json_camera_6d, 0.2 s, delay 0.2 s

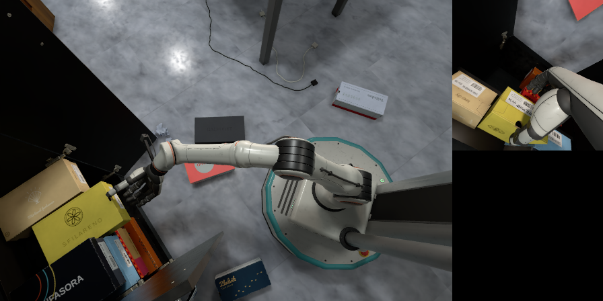R -405 169 944, -82 56 -12, 3 25 97, 123, tips 21 -6 177, 30 139 178, 5 139 178, -17 139 173, -39 137 151. Base. Camera 1468, -3 -26 -97
{"arm": {"position": [-0.405, 0.169, 0.944], "rotation": [-0.567, -0.793, 0.222, 0.030, 0.249, 0.968], "gripper": 0.123, "thumb": [0.021, -0.006, 0.177], "index": [0.030, 0.139, 0.178], "middle": [0.005, 0.139, 0.178], "ring": [-0.017, 0.139, 0.173], "little": [-0.039, 0.137, 0.151]}, "base": [0.000, 0.000, 0.000]}

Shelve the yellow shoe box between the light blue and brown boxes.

{"arm": {"position": [-0.389, 0.147, 0.914], "rotation": [-0.545, -0.809, 0.222, 0.034, 0.244, 0.969], "gripper": 0.124, "thumb": [0.021, -0.006, 0.177], "index": [0.030, 0.139, 0.178], "middle": [0.005, 0.139, 0.178], "ring": [-0.017, 0.139, 0.173], "little": [-0.040, 0.140, 0.149]}, "base": [0.000, 0.000, 0.000]}
